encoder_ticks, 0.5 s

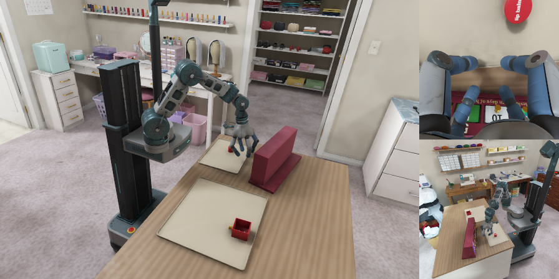R joints 60 -105 27 101 13 43 -6, 493 116 54, 22 -2 -98, 74 65 15, 55, tips 0 -37 157, 37 0 157, 0 37 158, -37 0 158. Torso joints 525. Base. Camera 765 -961 744, -35 79 -50, 90 43 5
2736,853,2351,3199,2199,2539,1979,55,0,-37,157,37,0,157,0,37,158,-37,0,158,525,0,0,2048

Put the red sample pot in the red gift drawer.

2737,806,2319,3181,2051,2688,2092,45,0,-35,158,34,0,158,0,35,158,-34,0,158,525,0,0,2048
